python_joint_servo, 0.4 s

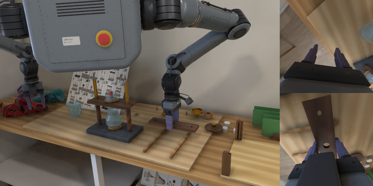R joints 72 61 -122 125 -52 -33 85, 248 -279 71, 0 0 -100, 87 -49 0, 58. L joints 91 66 -121 106 -61 -7 -37, 399 400 143, 0 0 -100, 27 -96 0, 56. Torso joints 589. Base. Camera -848 -170 611, 94 3 -33, 1 -100 -7
right.servo_j([1.248, 1.057, -2.124, 2.188, -0.912, -0.584, 1.484])
right.gripper.move(0.058)
left.servo_j([1.596, 1.160, -2.115, 1.842, -1.066, -0.120, -0.649])
left.gripper.move(0.056)
torso.move(0.589)
base.move(0.000, 0.000, 0.000)

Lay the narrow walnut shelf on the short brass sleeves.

right.servo_j([1.421, 0.932, -2.005, 2.246, -1.175, -0.409, 1.764])
right.gripper.move(0.048)
left.servo_j([1.594, 1.159, -2.115, 1.841, -1.064, -0.121, -0.649])
torso.move(0.590)
